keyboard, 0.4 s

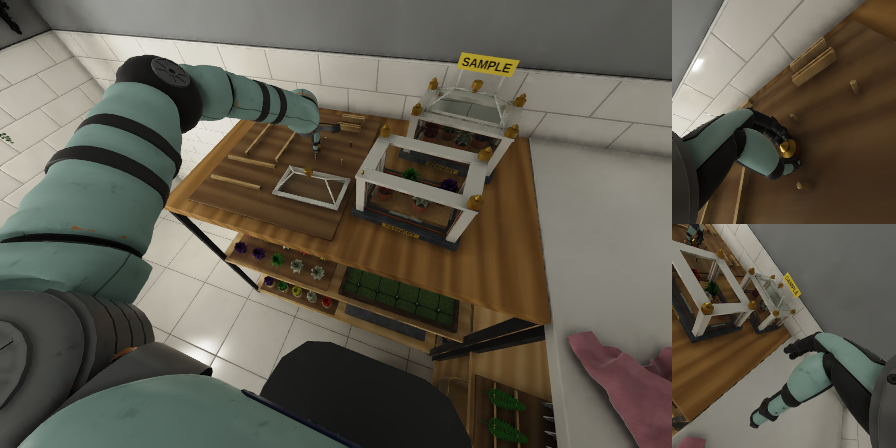R 400 206 145, 0 100 0, 14 0 99, 81, tips 13 -10 103, 18 89 104, 3 90 105. L -91 472 607, 0 100 0, 7 0 -100, 19, tips 13 -25 103, 20 -58 104, 5 -57 104. Base. Head 20 47. Camera 493, -5 83 55, 100 6 0

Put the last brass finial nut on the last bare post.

L> d1 r9 s1 x19 thumb 0 -3 -1 index -1 6 0 middle 0 5 0
